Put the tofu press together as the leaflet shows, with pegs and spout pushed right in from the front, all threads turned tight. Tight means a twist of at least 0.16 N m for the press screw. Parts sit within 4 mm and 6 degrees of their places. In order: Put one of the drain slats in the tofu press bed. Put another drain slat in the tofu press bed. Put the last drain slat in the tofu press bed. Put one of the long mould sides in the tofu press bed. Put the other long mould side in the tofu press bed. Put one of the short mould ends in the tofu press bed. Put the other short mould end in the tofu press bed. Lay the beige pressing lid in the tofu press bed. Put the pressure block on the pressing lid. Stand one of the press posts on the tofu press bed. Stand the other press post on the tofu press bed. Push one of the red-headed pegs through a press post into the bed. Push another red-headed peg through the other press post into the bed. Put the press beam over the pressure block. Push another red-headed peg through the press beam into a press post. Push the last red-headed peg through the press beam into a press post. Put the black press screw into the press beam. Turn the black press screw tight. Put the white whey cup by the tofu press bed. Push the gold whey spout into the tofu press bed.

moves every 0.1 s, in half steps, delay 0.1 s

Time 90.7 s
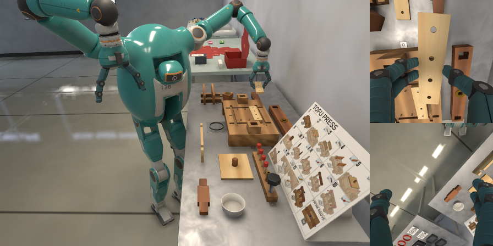C530 R443570422500600500580500560126t500425646i512574647m488574647e378505457 L596626560500600500599500484035t500525645i512474646m488474646e571530620

L433498416500492500500
L431510416500492502500
L431520416500492502500e550554445
L433526418498492502500e546556431
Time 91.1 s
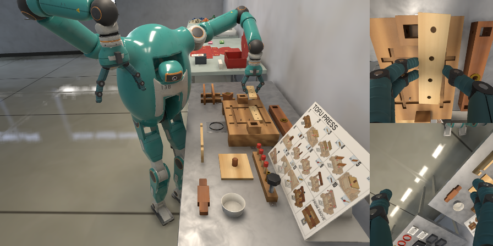C530 R443570422500600500580500560126t500425646i512574647m488574647e378505457 L581628542500600501599500490035t500525645i512474646m488474646e580540611

Re500500500 L435530418498494500500
L436536422500494500500
L441540429500494502500
L460538449498494500500
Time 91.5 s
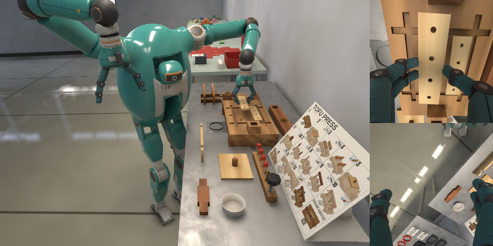C530 R443570422500600500580500560126t500425646i512574647m488574647e378505457 L567635525500600500600500494035t500525645i512474646m488474646e589554593

L478544476
L491530492
hold
hold
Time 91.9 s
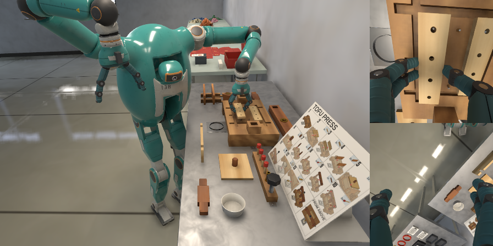C530 R443570422500600500580500560126t500425646i512574647m488574647e378505457 L564641522500600500600500495035t500525645i512474646m488474646e590560588

hold
L500502502
L502506502500500502500
L502510502501500504500
L502512502
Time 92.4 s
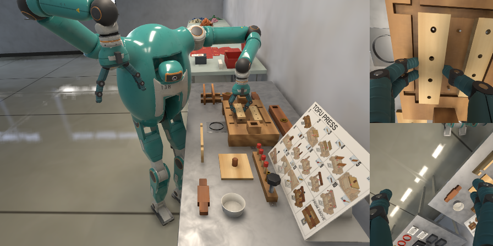C530 R443570422500600500580500560126t500425646i512574647m488574647e378505457 L564642522499600501600501496035t500525645i512474646m488474646e590560588

L500512500
L500510500
L500510500
L500512500
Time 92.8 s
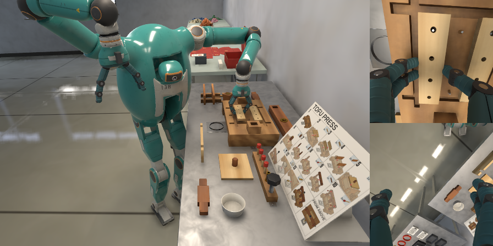C530 R443570422500600500580500560126t500425646i512574647m488574647e378505457 L564645522498600501600502495035t500525645i512474646m488474646e590562588

L500512500
L500510500
L500508500
L500508500
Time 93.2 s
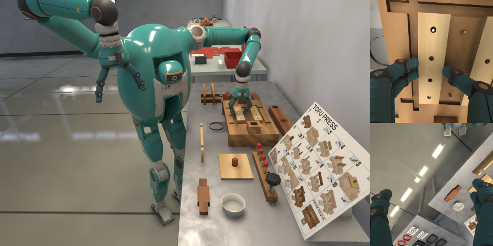C530 R443570422500600500580500560126t500425646i512574647m488574647e378505457 L564647522499600501600501495034t500525645i512474646m488474646e590563588

hold
L500500500500500500500
hold
hold
hold
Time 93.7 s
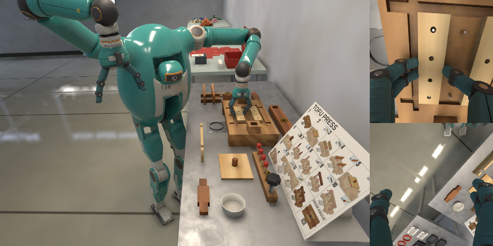C530 R443570422500600500580500560126t500425646i512574647m488574647e378505457 L564647522499600501600501496034t500525645i512474646m488474646e590563588

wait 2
Lt500487496i500511497m500511497
L500500500500500502500t500496499i500504499m500504499
Lt500501500i500499500m500499500
Lt500502500i500498500m500498500
Lt500503500i500497500m500497500
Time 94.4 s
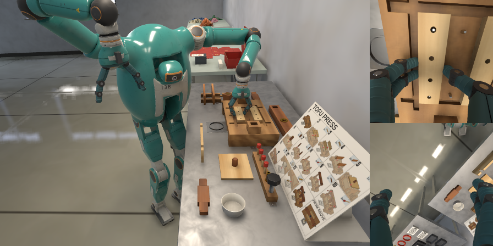C530 R443570422500600500580500560126t500425646i512574647m488574647e378505457 L564647522498600500600502496039t500527645i512471646m488471646e590563588

Lt500504500i500496500m500496500
Lt500508500i500495500m500495500
Lt500509500
Lt500508501
Lt500503501
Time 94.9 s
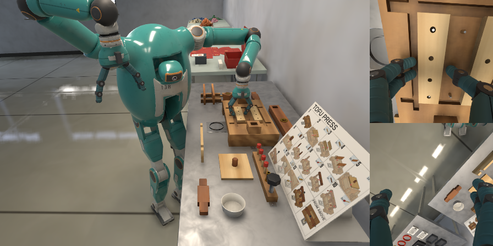C530 R443570422500600500580500560126t500425646i512574647m488574647e378505457 L564647522498600500600502496051t500535645i512467646m488467646e590563588

hold
L500502500
hold
Lt500500501
hold
Lt500499500
Lt500499500
L500498500
L500478502t500499500
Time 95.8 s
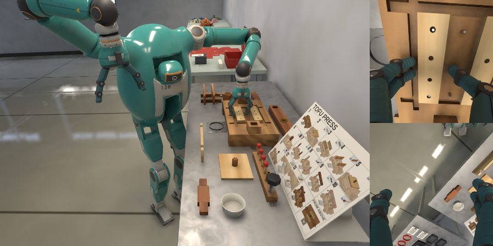C530 R443570422500600500580500560126t500425646i512574647m488574647e378505457 L564646522498600500600502496052t500536646i512466646m488466646e590563588

L502452502500502500500t500503500i500496501m500496501
L505422509500508500500t500504500
L508402515500514500500i500496500
L511396520500518500500m500498500
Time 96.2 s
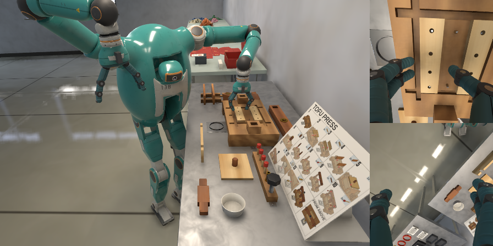C530 R443570422500600500580500560126t500425646i512574647m488574647e378505457 L565633524499600500600501492058t500538646i512463647m488463647e589553593

L513396520502520500500
L515394521502522500500
L513394520500522500500
L513396522500520500500
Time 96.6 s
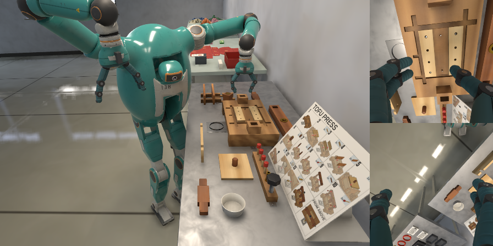C530 R443570422500600500580500560126t500425646i512574647m488574647e378505457 L568610528499600500597501476060t500539646i512462647m488462647e585541601

L513400522500518500500
L512418516500516500500
L508440512500512500500
L505468507502506500500
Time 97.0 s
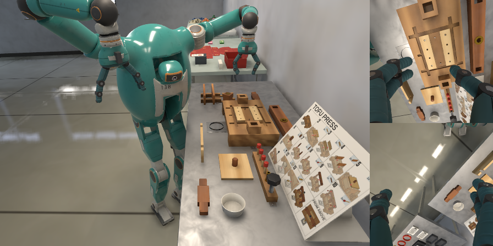C530 R443570422500600500580500560126t500425646i512574647m488574647e378505457 L570590532499600500593500463060t500539646i512462647m488462647e581534607

hold
hold
hold
hold
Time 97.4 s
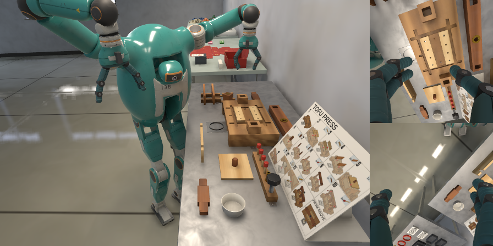C530 R443570422500600500580500560126t500425646i512574647m488574647e378505457 L571588533499600501592501462060t500539646i512462647m488462647e581534607

B500500503
B500500509
B500500516
B500500522
B500501528
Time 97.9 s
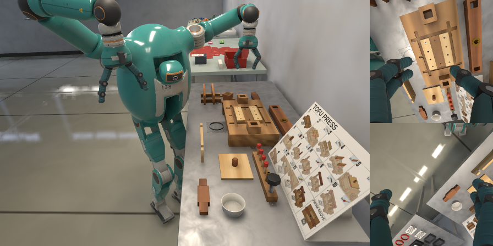C530 R447570422500600500578500563126t500425646i512574647m488574647e381505454 L571588537499600501594501465060t500539646i512462647m488462647e578534612

B500501533
B500500539
B500500545
B500501550
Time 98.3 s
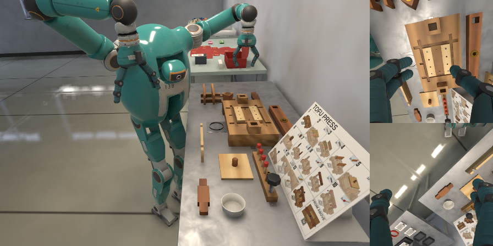C530 R461570422500600500571500571126t500425646i512574647m488574647e393505446 L572588549499600500597501475060t500539646i512462647m488462647e569534626

B500501555
B500501560
B500501564
B499500568
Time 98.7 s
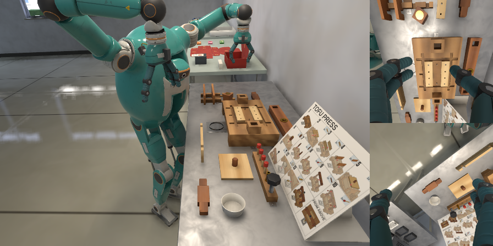C530 R483570424500600500557500582126t500425646i512574647m488574647e412505436 L569588569499600500600501493060t500539646i512462647m488462647e553534645

B499500571
B500501574
B500501577
B500501580
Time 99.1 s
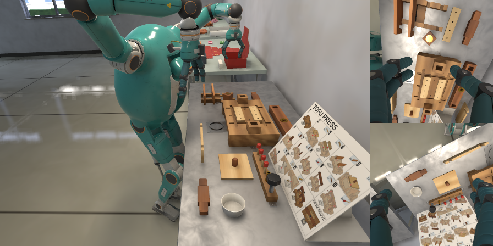C530 R508570433500600500538500593126t500425646i512574647m488574647e438505428 L561588593499600500599501515060t500539646i512462647m488462647e528534664

B500501581
B500501582
B500501584
B500501584
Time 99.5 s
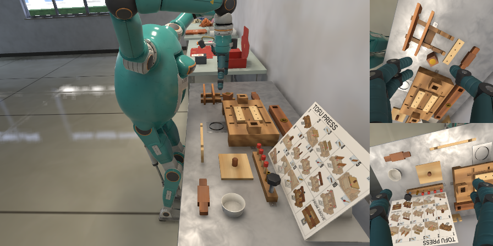C530 R535570449500600500513500599126t500425646i512574647m488574647e468505427 L546588618499600500592501539060t500539646i512462647m488462647e496534678

B500501584
B499501583
B499501581
B500501580
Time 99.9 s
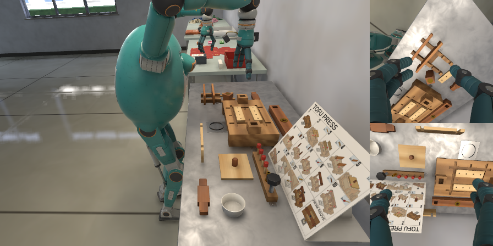C530 R557570472500600500487500599126t500425646i512574647m488574647e498505434 L524588638499600499579501561060t500539646i512462647m488462647e461534683

B500501578
L502500498500500500500 B500501575
B500501573
B500501569
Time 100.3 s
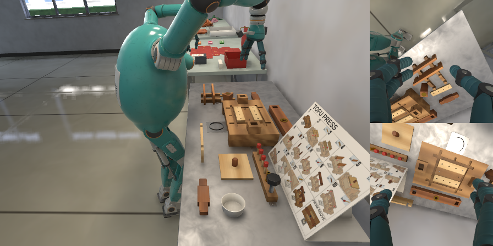C530 R572570498500600500464500593126t500425646i512574647m488574647e523505447 L501588651500600499562501578060t500539646i512462647m488462647e428534680

B500501565
B500500561
B500500557
L500500500 B500501551
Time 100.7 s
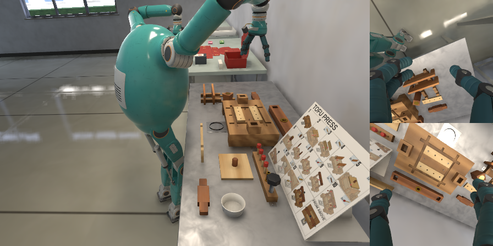C530 R579570522500600500447500585126t500425646i512574647m488574647e540505461 L479588658500600499545501589060t500539646i512462647m488462647e403534672

B500501547
B499500542
B499500536
B500501529
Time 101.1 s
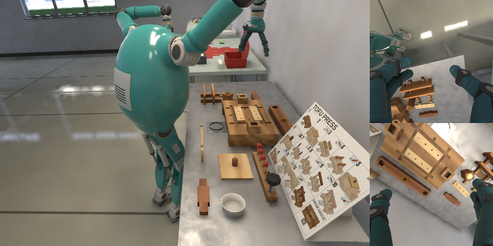C530 R581570539500600500435500576126t500425646i512574647m488574647e551505472 L463588660500600499533501595060t500539646i512462647m488462647e387534664

B500501523
B500500518
B500500512
hold
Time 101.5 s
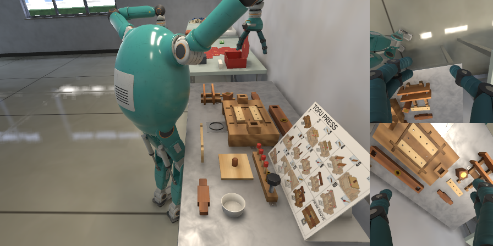C530 R581570547500600500430500572126t500425646i512574647m488574647e555505478 L455588660500600499526501597060t500539646i512462647m488462647e380534660

hold
hold
hold
Rt500499499i500501499m500501499
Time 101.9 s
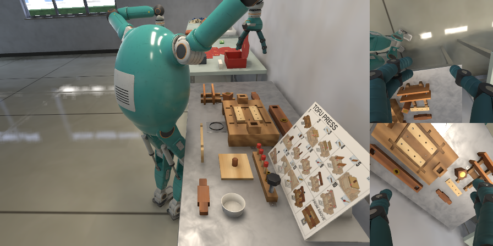C530 R581570547500600500430500572126t500425646i512574647m488574647e555505478 L455588660500600499526501597060t500539646i512462647m488462647e380534660

Rt500493496i500508496m500508496
Rt500483490i500518491m500518491
Rt500477484i500524486m500524486
Rt500480484i500521485m500521485
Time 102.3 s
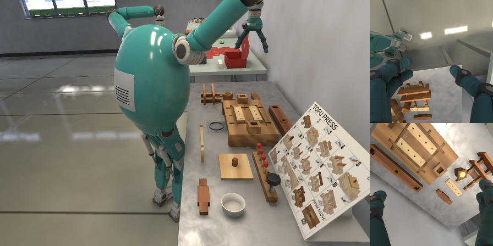C530 R581570547500600500430500572126t500410636i512590639m488590639e555505478 L455588660500600499526501597060t500539646i512462647m488462647e380534660

Ri500512490m500512490
hold
hold
hold
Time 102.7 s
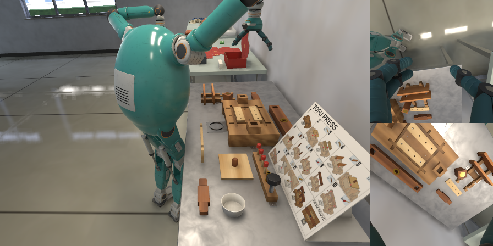C530 R581570547500600500430500572126t500398626i512602629m488602629e555505478 L455588660500600499526501597060t500539646i512462647m488462647e380534660

hold
R502500498500502500500
R505498495502506500500
R510498491506510501500
R512498488508514503500e501512480
R517500485510518504500e500512478
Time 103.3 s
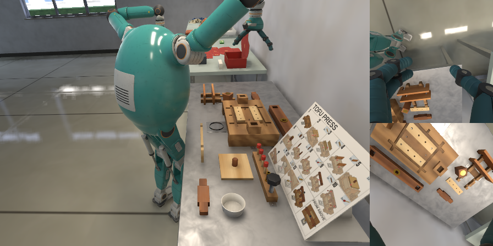C530 R582570546499600503434498575126t500398626i512602629m488602629e555507475 L455588660500600499526501597060t500539646i512462647m488462647e380534660

R519500485512520504500e503520472
R519502483513524506500e505526468
R521508481514526511500e508532467
R521510483516528513500e510538465
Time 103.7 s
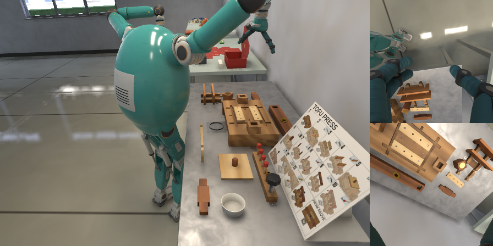C530 R586570543496599512448487585126t500398626i512602629m488602629e556513467 L455588660500600499526501597060t500539646i512462647m488462647e380534660

R520516487516530515500e513544468
R519520493515530517500e517552470
R516526499515530521500e520558475
R513532508516528523500e525562482
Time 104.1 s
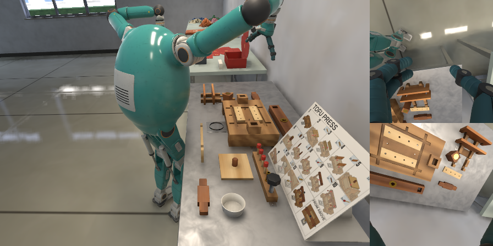C530 R590574541488596526471471591126t500398626i512602629m488602629e560524461 L455588660500600499526501597060t500539646i512462647m488462647e380534660

R507536519516526525500e528564488
R501540529512524528500e533568497
R497544542509520530500e538568512
R495544556507516530500e542562527
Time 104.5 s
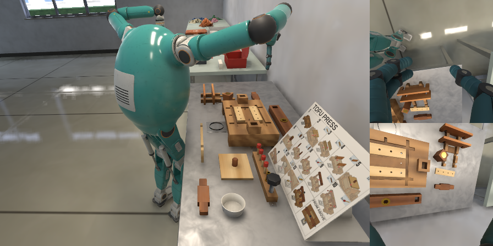C530 R591583546475589539496459591126t500398626i512602629m488602629e567539461 L455588660500600499526501597060t500539646i512462647m488462647e380534660

R490548561503514529500e542562537 Le500498500
R487552569498512524500e542556550
R486550575495510519500e541550559
R487554579489506516500e541542572
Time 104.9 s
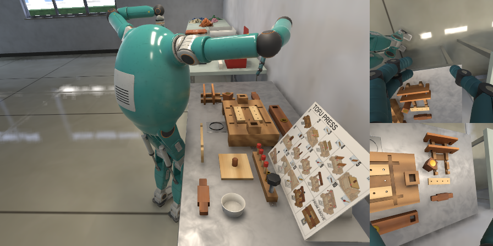C530 R588594561462582543514459590126t500398626i512602629m488602629e576552471 L455588660500600499526501597060t500539646i512462647m488462647e380534660

R487554581486504510500e537530581
R485554581483504503500e532520586
R483550578480502499500e528510590
R484548574479500494500e521500593
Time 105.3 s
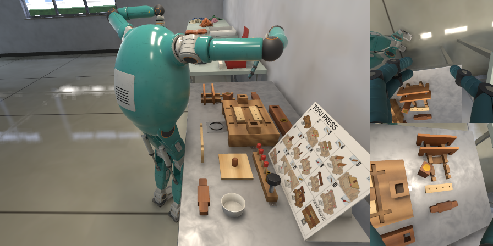C530 R585606579458584534519471594126t500398626i512602629m488602629e584557491 L455588660500600499526501597060t500539646i512462647m488462647e380534660

R485542568480500488500e514492589
R487532565480500485500e508482588
R489532557479498482500e502478585
R493524552481498479500e497474579
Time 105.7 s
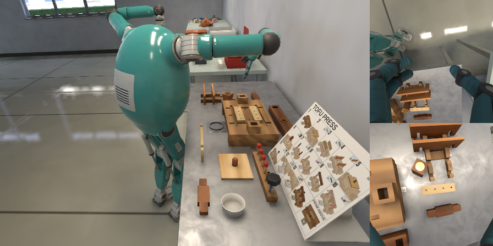C530 R582615593466592519516486598126t500398626i512602629m488602629e586554511 L455588660500600499526501597060t500539646i512462647m488462647e380534660

R499514544484498475500e492468572
R502512537486500475500e489470563
R505506533487500478500e489470557
R505502529489500480500e488472551
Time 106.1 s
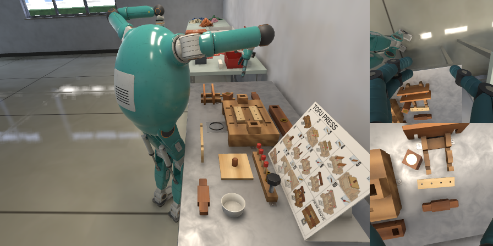C530 R582618602482598507514495599126t500398626i512602629m488602629e584547526 L455588660500600499526501597060t500539646i512462647m488462647e380534660

R508498524491500480500e487474542
R509494520495500483500e487476532
R508496515496500487500e490482525
R505498509498500489500e493488517
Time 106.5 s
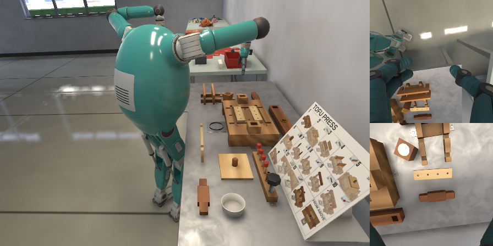C530 R584617607496600501513499599126t500398626i512602629m488602629e581542534 L455588660500600499526501597060t500539646i512462647m488462647e380534660

R503500505497500493500
hold
R500502500500500500500
hold
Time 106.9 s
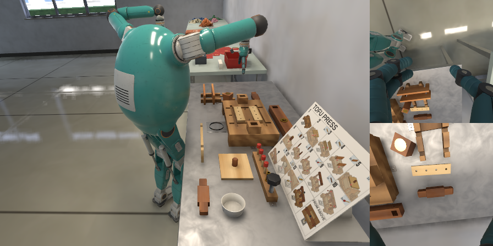C530 R585617608500600500513500599126t500398626i512602629m488602629e580542535 L455588660500600499526501597060t500539646i512462647m488462647e380534660

hold
R500518500t500503503i500496503m500496503
R500540500t500505505i500494504m500494504
R500566500t500505504
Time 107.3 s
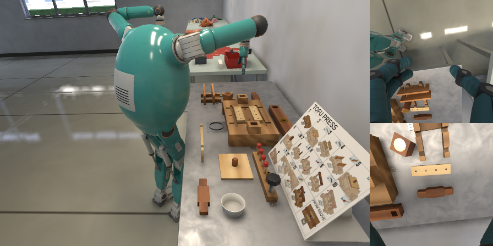C530 R585620608500600500513500599126t500399627i512600630m488600630e581544535 L455588660500600499526501597060t500539646i512462647m488462647e380534660

R500582502t500506505i500495503m500495503
R500590500t500504502i500499500m500499500e500544514
R500592500t500508505i500496503m500496503e497544516
R500592500t500502501i500499500m500499500e495548515
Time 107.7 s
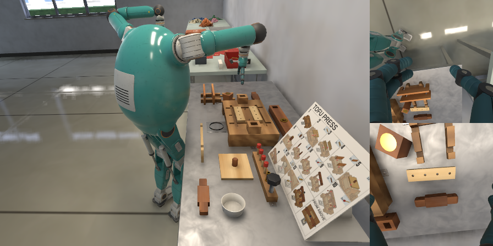C530 R585638608500600500513500599126t500406632i512595633m488595633e581554539 L455588660500600499526501597060t500539646i512462647m488462647e380534660

R500588500t500505504i500495503m500495503
R500568500t500509506i500492505m500492505
R500548500t500498500i500499501m500499501
R500526500t500495496i500502498m500502498
